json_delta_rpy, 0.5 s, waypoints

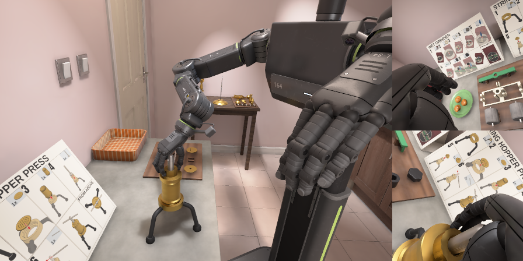R 478 -73 218, -1 0 -100, 99 10 -1, 37, tips 11 15 104, 20 64 105, 5 65 105, -8 34 52, -18 33 47. L 453 345 473, 0 0 -100, -100 0 0, 81, tips 13 10 103, 18 -89 104, 3 -90 105, -11 -90 102, -24 -88 86. Base. Camera 669 479 599, -40 -82 -40, -91 42 4

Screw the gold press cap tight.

{"right": {"position": {"x": -1.9, "y": -1.3, "z": 0.4}, "rotation": {"roll": 0.2, "pitch": 0.1, "yaw": 51.8}, "grip": 0.56, "thumb": {"thumb_x": 1.1, "thumb_y": -3.8, "thumb_z": 0.0}, "index": {"index_x": -0.2, "index_y": 4.5, "index_z": 0.0}, "middle": {"middle_x": 0.0, "middle_y": 3.0, "middle_z": 0.0}, "ring": {"ring_x": 0.0, "ring_y": 0.0, "ring_z": 1.1}, "little": {"little_x": 0.3, "little_y": 0.0, "little_z": 0.2}}, "left": {"position": {"x": 0.2, "y": -1.3, "z": 0.2}, "rotation": {"roll": 0.1, "pitch": 0.0, "yaw": 0.0}}}
